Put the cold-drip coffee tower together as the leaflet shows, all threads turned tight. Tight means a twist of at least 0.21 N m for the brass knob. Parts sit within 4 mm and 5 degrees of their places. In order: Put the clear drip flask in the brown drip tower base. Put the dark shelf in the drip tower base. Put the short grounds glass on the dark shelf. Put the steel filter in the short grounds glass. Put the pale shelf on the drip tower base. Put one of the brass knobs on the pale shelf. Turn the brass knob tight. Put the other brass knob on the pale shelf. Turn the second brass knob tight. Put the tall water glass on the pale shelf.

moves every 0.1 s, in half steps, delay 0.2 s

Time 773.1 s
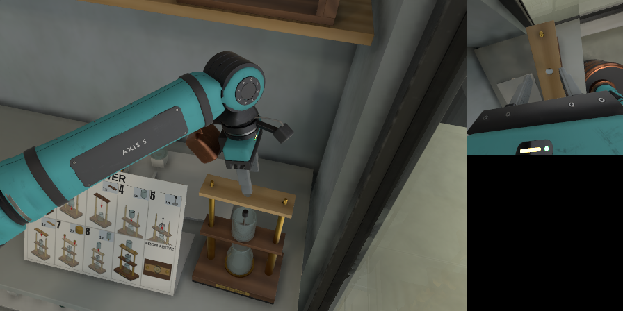C543 R511633383520598494473500404052

R387516579503496510500
R389530580503496510500
R393544580503496510500
R397554579503496510500
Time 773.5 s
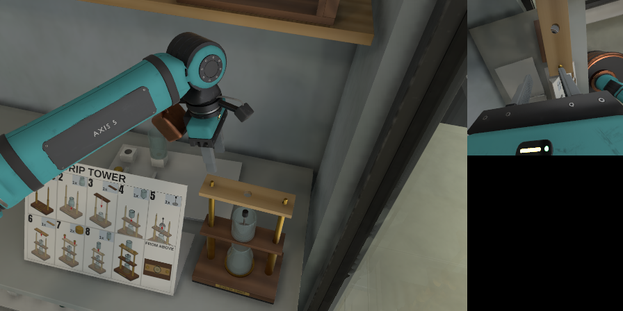C543 R493634396516599495474499403052

R402564577503496512500
R408572577503496512500
R412578577504496509500
R413580576504496507500
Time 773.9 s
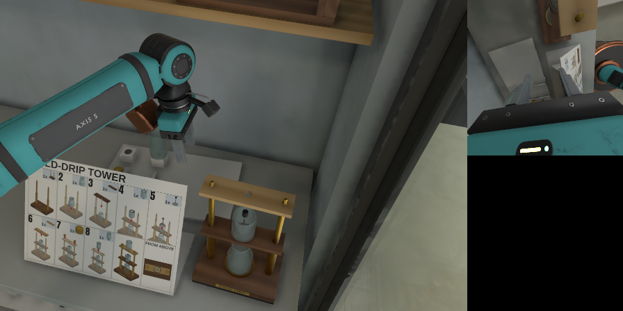C543 R476644410510599496477499403052

R413578576504496507500
R412578575
R412580577503498505500
R414580576501498506500
